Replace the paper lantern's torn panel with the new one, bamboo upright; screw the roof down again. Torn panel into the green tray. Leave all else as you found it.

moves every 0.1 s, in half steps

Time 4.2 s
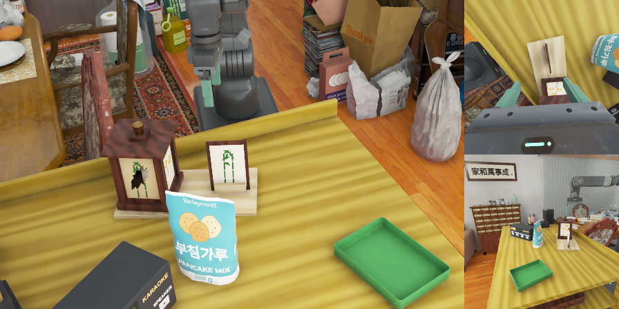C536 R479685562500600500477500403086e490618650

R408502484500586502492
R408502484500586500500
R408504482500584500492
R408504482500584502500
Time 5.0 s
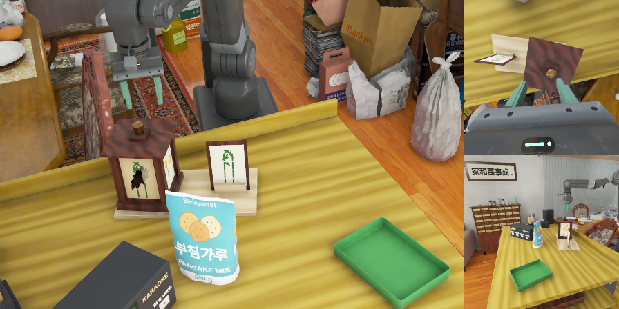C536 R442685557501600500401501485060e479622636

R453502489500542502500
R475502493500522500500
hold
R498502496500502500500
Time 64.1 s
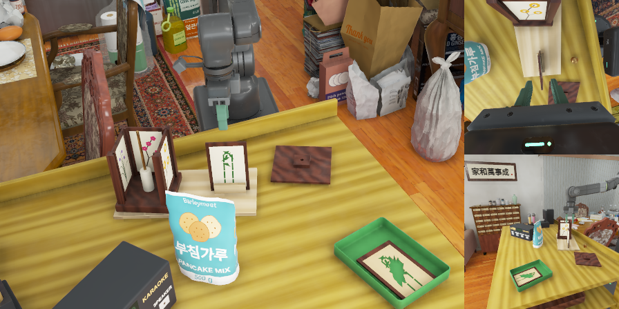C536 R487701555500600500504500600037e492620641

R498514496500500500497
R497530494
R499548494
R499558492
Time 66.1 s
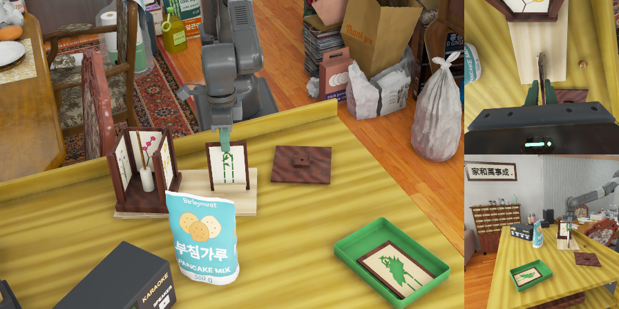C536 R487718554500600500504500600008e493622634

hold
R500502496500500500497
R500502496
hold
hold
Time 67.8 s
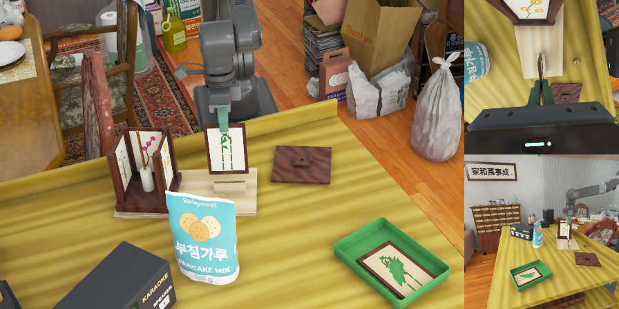C536 R487704554499600500504500600004e492621639

R498448496
R498426496
R500410496
R498402496
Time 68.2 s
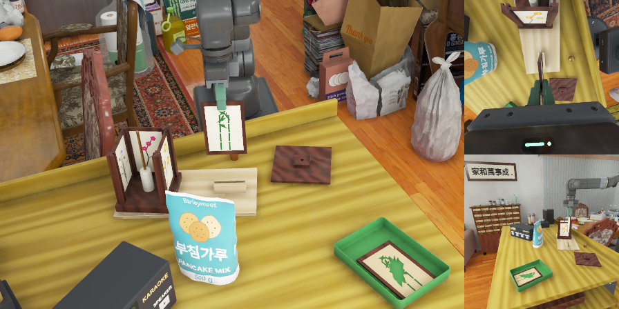C536 R487686554499600499504501600004e492620642

R485404494
R469414489
R440444482502502500500
R415474475502504500500
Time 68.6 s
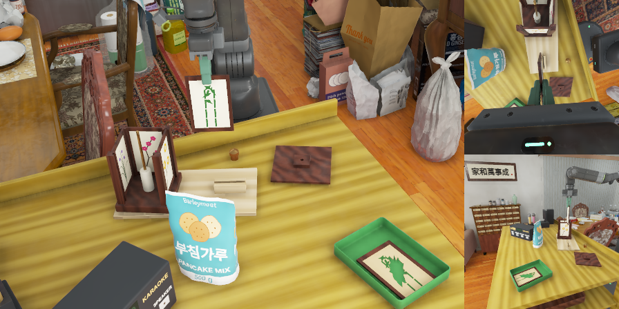C536 R477670552500600500505500600004e490620640

R400494470500506500500
R396502471498506500500
R396504471
R396504471500504502500
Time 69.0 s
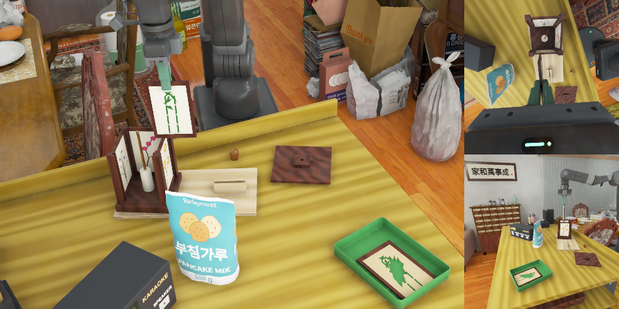C536 R458669547500600499508501600004e483624631

R396504471500506502500
R401504472500506500500
R415506475500504500500
R433510479
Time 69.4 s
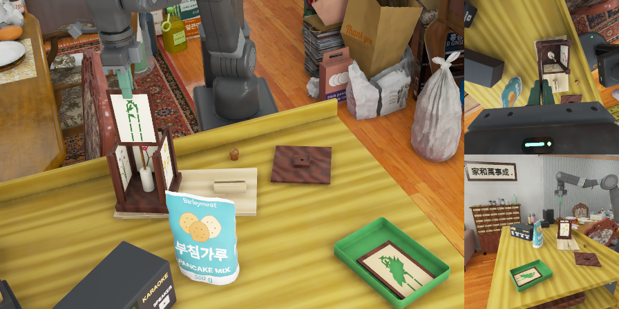C536 R436670541500600500512500599004e475630620

R463518488
R487522493
R498516496
R500508498500502500500
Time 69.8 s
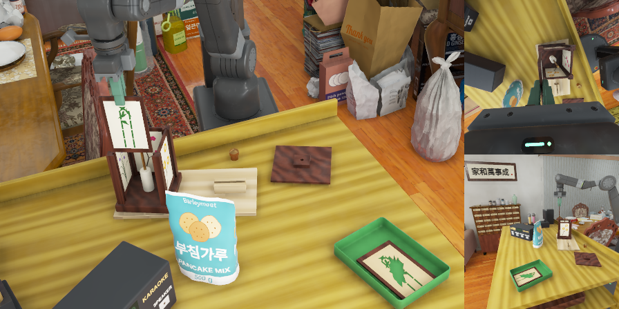C536 R433673541499600500512500599004e473631618

R498502496
hold
R498504496
R500506496
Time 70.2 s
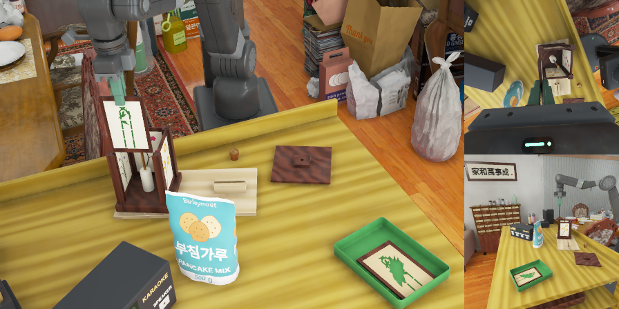C536 R433673541500600499513501599004e473631619

R500508496
R498510496
R498510496
R498512496
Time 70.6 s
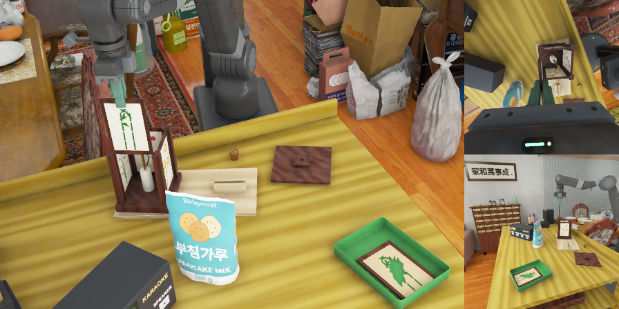C536 R433675541500600499513501599004e473631619

R498512496
R498510496
R498510496
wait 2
R498502496
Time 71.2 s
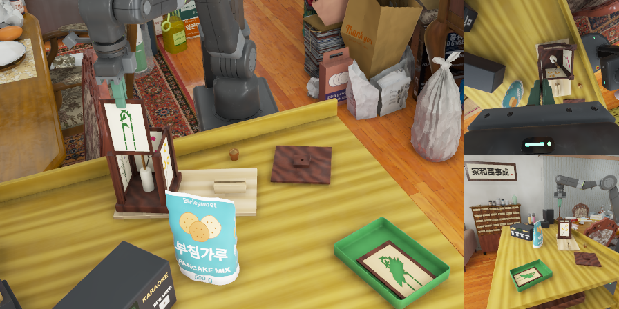C536 R433675541499600499513501599004e473631619

R498496496
R496496496
hold
R496504496
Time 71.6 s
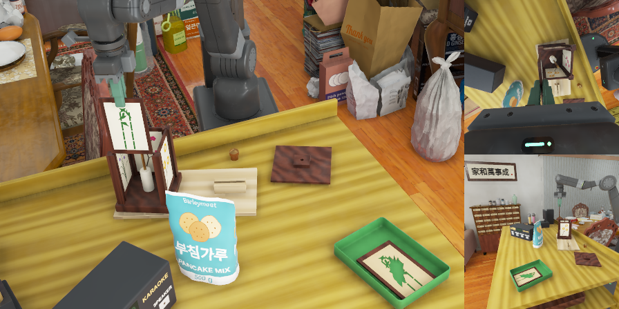C536 R433674541500600499513501599004e473631619

R498508496
R498512496
R498512496
R496510496
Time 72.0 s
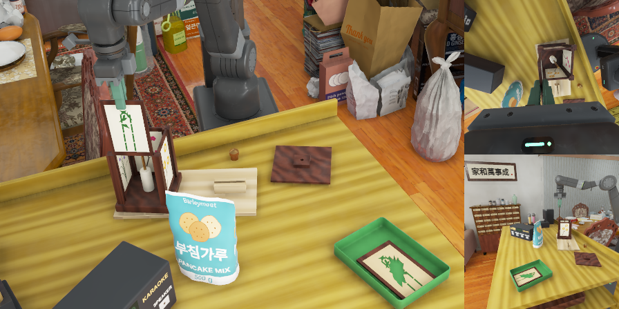C536 R433676541500600500513501599004e473631619

hold
R498502496500500502500
R498502496
R498504496
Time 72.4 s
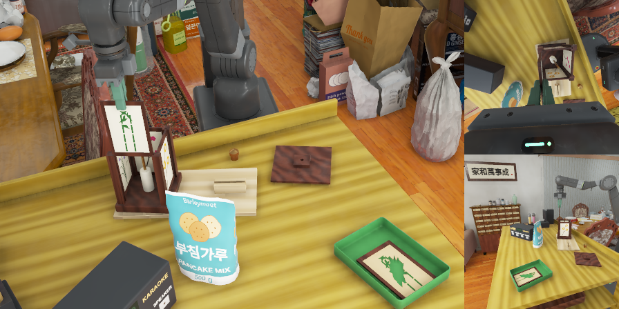C536 R433676541500600499513501599004e473631619

R496512496
R496524496
R496534496
R498544496
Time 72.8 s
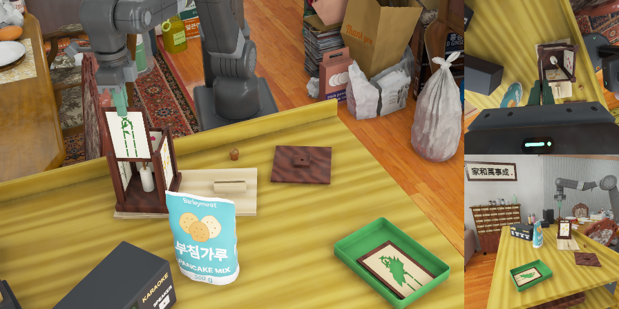C536 R433681541500600499513501599004e473631620

R498558496
R498570496
R496576496
R496578496
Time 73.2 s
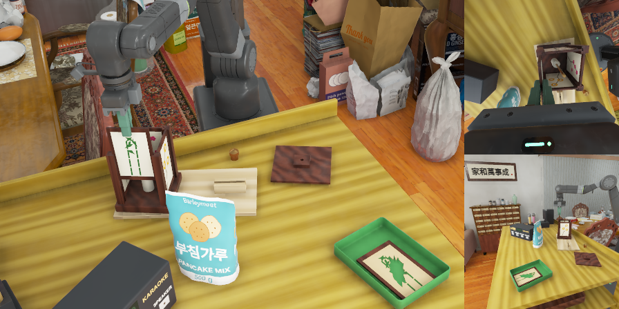C536 R433696541499600499513501599004e473631620

R498576496
R498570496
R498556496
R498542498
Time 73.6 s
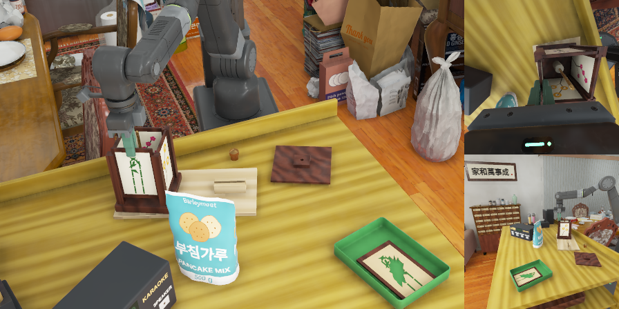C536 R433709541499600499513501599004e472632618

R498532498
R498524496
R498514496
hold
hold
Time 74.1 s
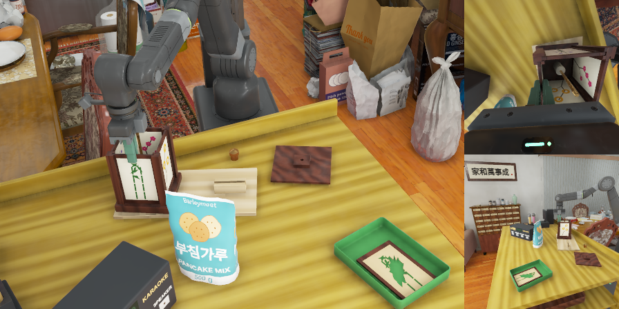C536 R433713541499600499513501599004e472632617

R498504496500500500520
hold
hold
hold
hold
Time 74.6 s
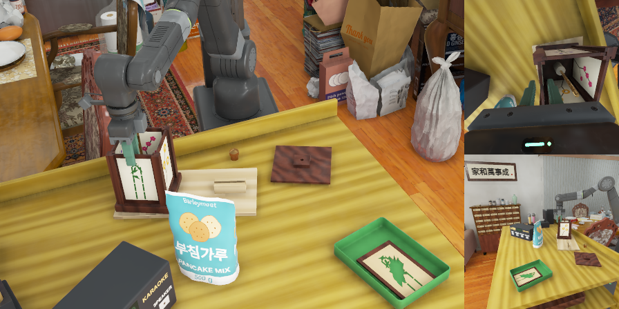C536 R433713541499600499513501599024e472632617

hold
R498496496
R498484496
R498462498500500500504
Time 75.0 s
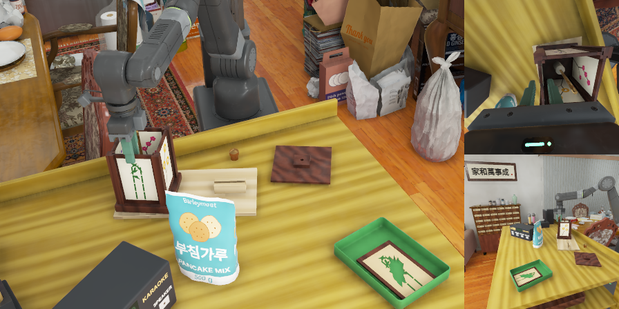C536 R433710541499600499513501599024e472632617

R500440498
R512432503502500500509
R535438510
R562458520500500500505
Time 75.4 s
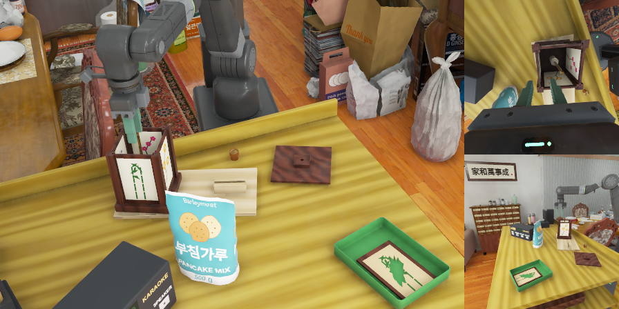C536 R438696543499600500513501599038e475629621

R585482527
R598498532500500498505
R600504532
R598504532502500500505
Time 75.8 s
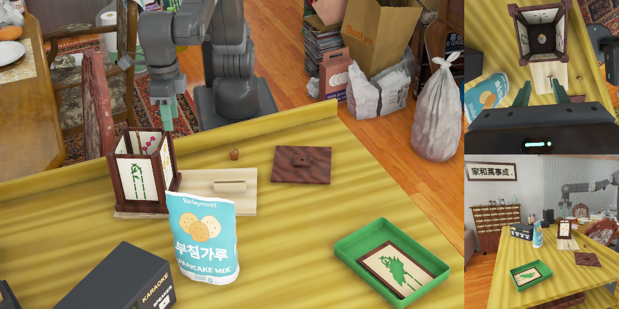C536 R457695549499600499513501599043e483623633

R598504534
R600502534502500498505
R600502534
R600504532500502498505
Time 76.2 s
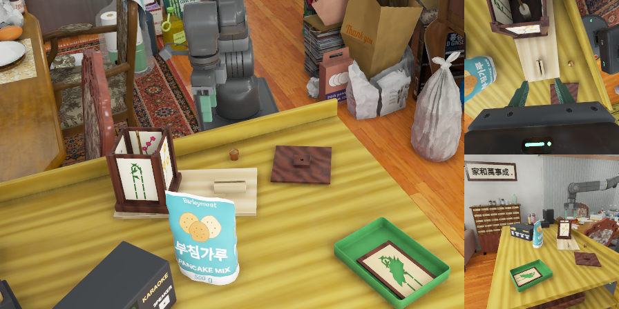C536 R482695559499600500513500599058e490619644

R600504532
R598502534500500500505
R598502534
R600502532502500498505
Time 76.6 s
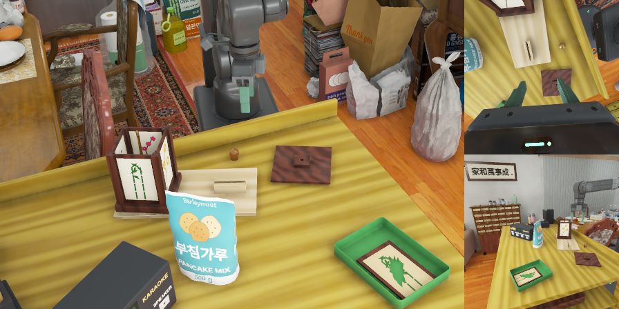C536 R504695567499600499514501599068e494617653

R600502532
R598508532502500498504
R596518532
R585540527500500498503
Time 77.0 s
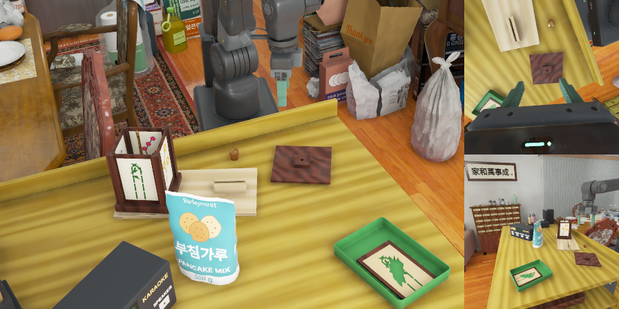C536 R525697575499600500514500599075e497617657

R569568521
R546590513
R523604506
R506604499
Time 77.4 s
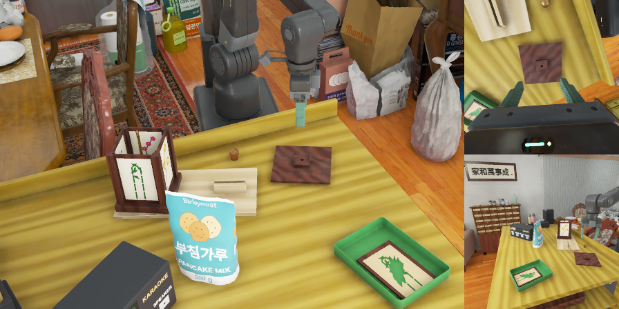C536 R534717578500600500514500599075e501618653

R500598498
R498580498500502500500
R498556496
R498530496
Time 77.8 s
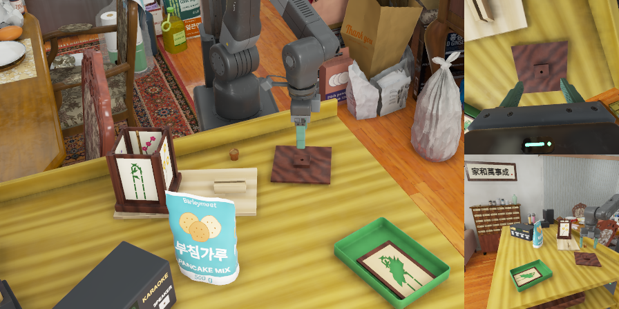C536 R534732578500600500515500599075e506620645

R498512498
hold
hold
hold
R498516496500500500496
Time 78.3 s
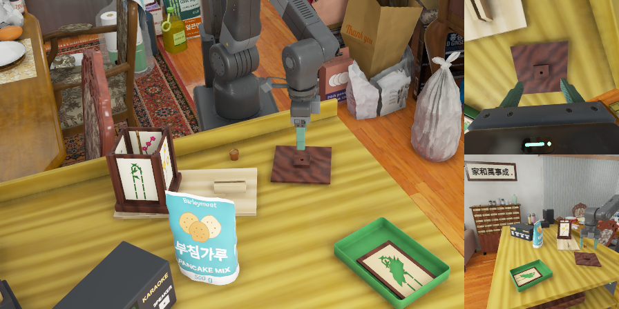C536 R534732578500600500515500599075e506621645

R498532496
R498552496502500500495
R498564496
R498562496
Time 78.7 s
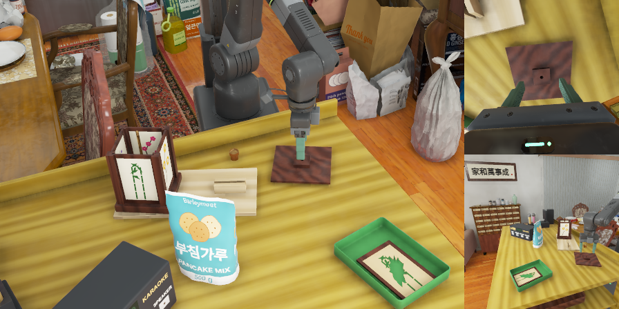C536 R534742578500600500515500599070e510623639

R500550498500500500495
R498538498
R498530496500500500494
R498518496
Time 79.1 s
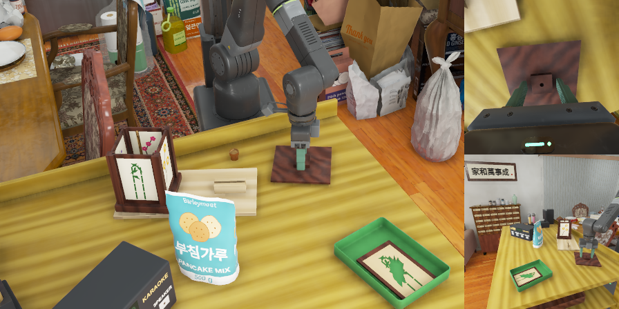C536 R534750577500600500515500599059e513625634

hold
hold
R500502498500500498495
hold
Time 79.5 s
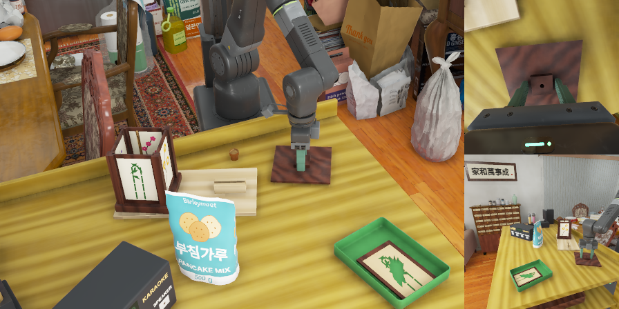C536 R534751577500600500515500599054e513626634

R498502498500500500495
hold
R498502498500500500495
hold
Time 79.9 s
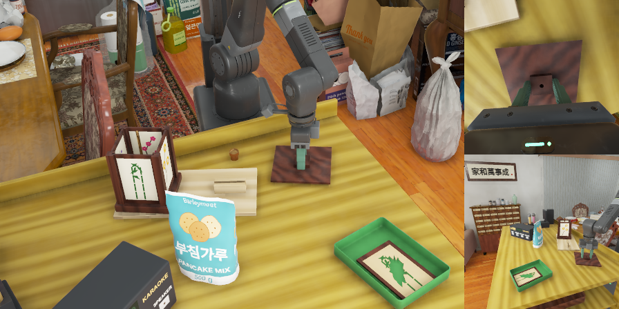C536 R534751578500600500515500599044e513625634

R500504496500500500495
R500504496
hold
hold
R498492496500500500495
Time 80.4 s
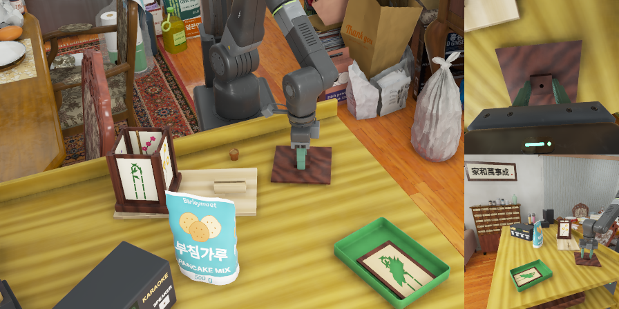C536 R534751578500600500515500599042e513625634

R498476496
R498450498
R500426498
R500408498
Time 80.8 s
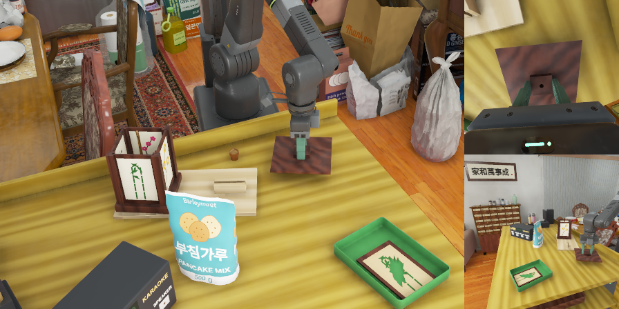C536 R534743578500600500515500599042e509622641

R498402496
R498400496
R498400496
R496400496
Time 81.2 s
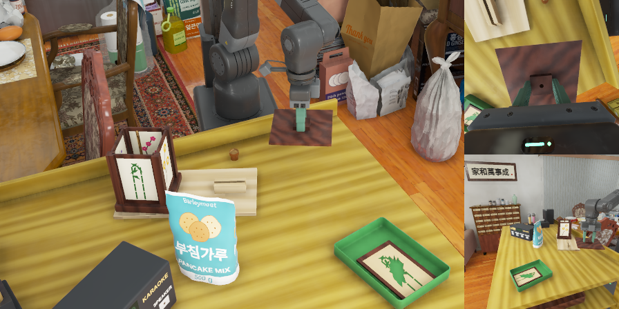C536 R534718578500600500515500599042e502618651

R489402493
R471412489
R446424486
R423450480
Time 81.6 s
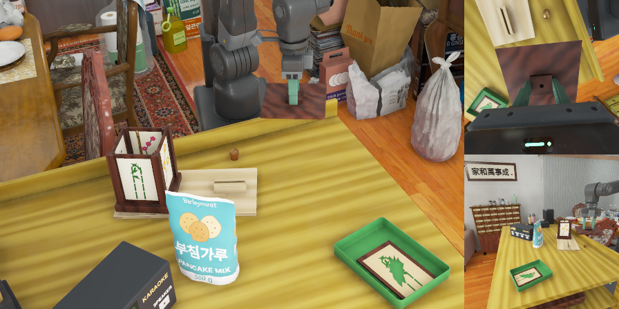C536 R528698576500600500515500599042e497617658

R407474476
R401492472
R399500472
R399504472500498502500
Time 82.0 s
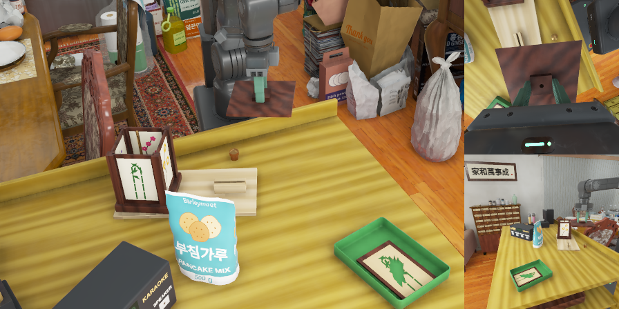C536 R507694571501600500515500599042e494617657

R399504472
R397504473
R397504473
R399504472
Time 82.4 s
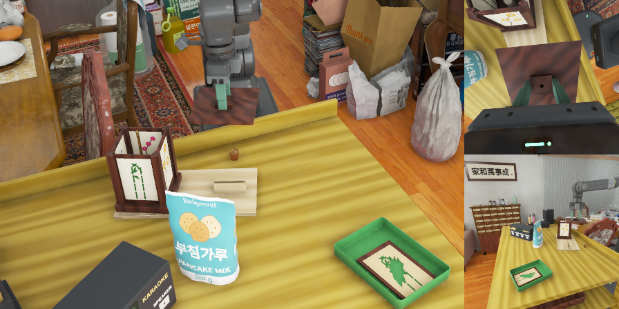C536 R488694567500600500514500599042e491617652

R399504474
R399502474
R399502472
R397504473500498500500
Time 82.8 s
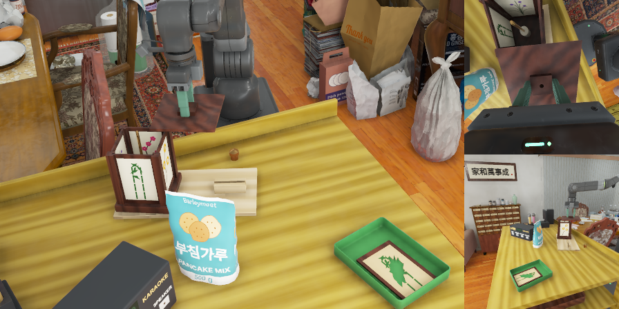C536 R463694561500600500514500599042e486619644

R397504473
R399502474
R405504476
R425510480
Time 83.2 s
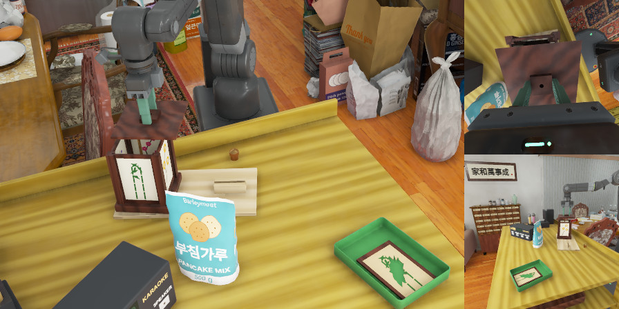C536 R441694556500600500513500599042e478623634

R450516485
R475520491
R491524495
R498516498
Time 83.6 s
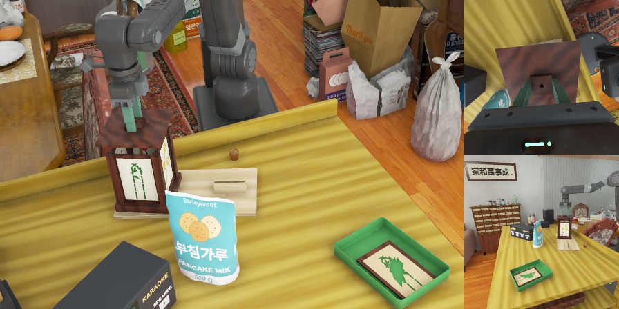C536 R435698554500600500513500599042e475625631

hold
hold
hold
R500508496
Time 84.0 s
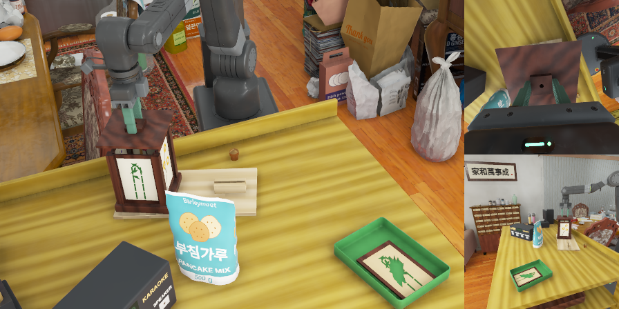C536 R435698554500600500513500599042e475625631

R500514496
R498520496
R498520498
R498518498
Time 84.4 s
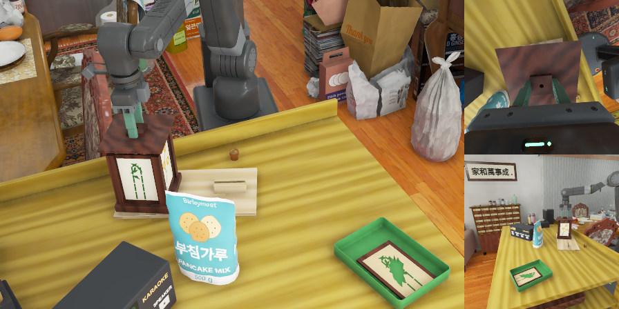C536 R435702554500600500513500599042e475625630

R498516496
hold
hold
hold
R498510498
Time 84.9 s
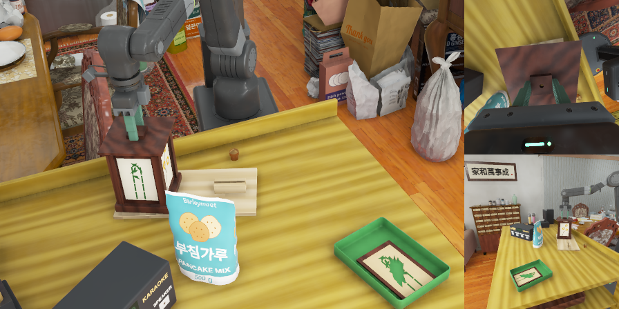C536 R435703554500600500513500599042e475625630

R498516496
R498518496
R498516496
hold
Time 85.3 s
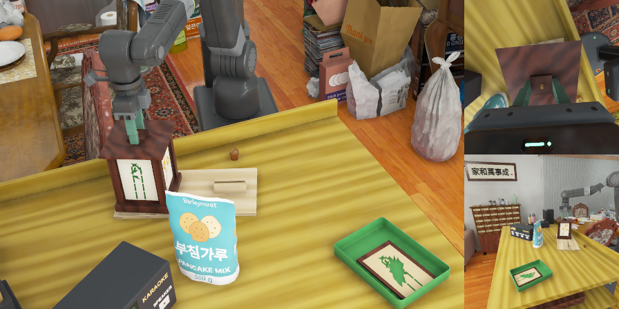C536 R435706554500600500513500599042e475626629

R500506498
hold
hold
R498506496500502500518
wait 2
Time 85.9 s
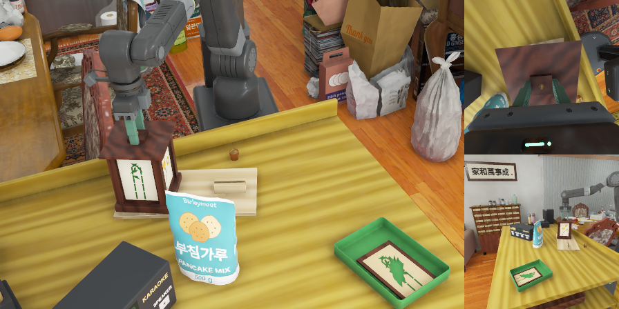C536 R435706554500600500514500599042e475626629

hold
hold
hold
hold
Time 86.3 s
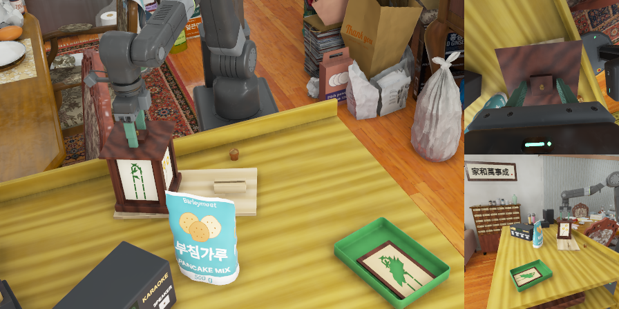C536 R435707554500600500514500599060e475626629

R498492498
R500476498
R500456498
R506442501
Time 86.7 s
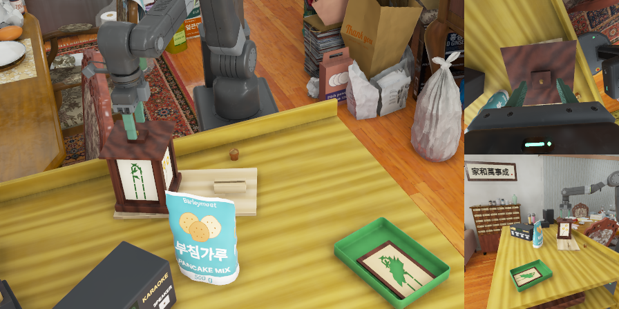C536 R435699554500600500514500599060e475625631

R530450517502504500500
R556470534502508500500
R573488547500510500500
R580498552500510500500
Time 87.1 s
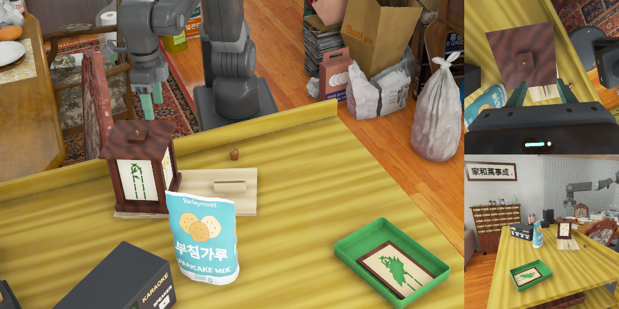C536 R448693563499600500520500598060e481620641

R582502554500512500500
R582504554500512498500
R584502554502512498500
R584504554502512498500
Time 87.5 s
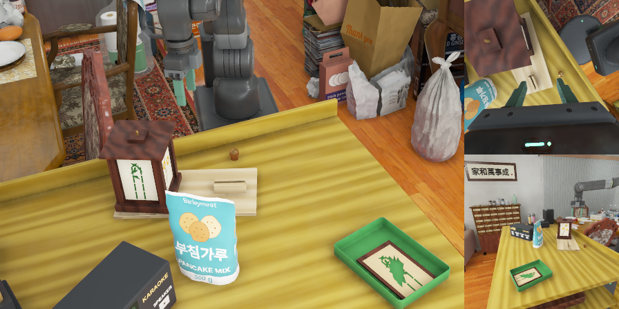C536 R467693576500600500529500596060e487617657

R582508554500512500500
R580516552500512500500
R573536547502514498500
R562560540502514498500
